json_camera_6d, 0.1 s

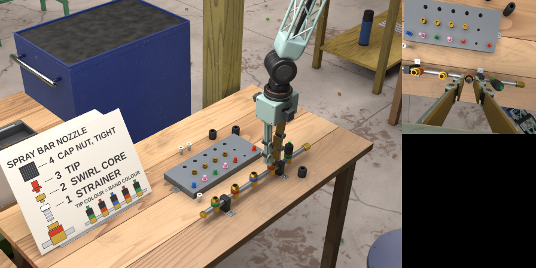R 240 74 1913, 0 82 57, 72 -39 57, 30. Base. Camera 1248, 0 -82 -57
{"arm": {"position": [0.240, 0.074, 1.913], "rotation": [-0.694, -0.410, 0.592, 0.720, -0.394, 0.571], "gripper": 0.030}, "base": [0.000, 0.000, 0.000]}

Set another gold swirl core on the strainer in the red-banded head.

{"arm": {"position": [0.237, 0.062, 1.908], "rotation": [-0.694, -0.410, 0.592, 0.720, -0.394, 0.571], "gripper": 0.030}, "base": [0.000, 0.000, 0.000]}
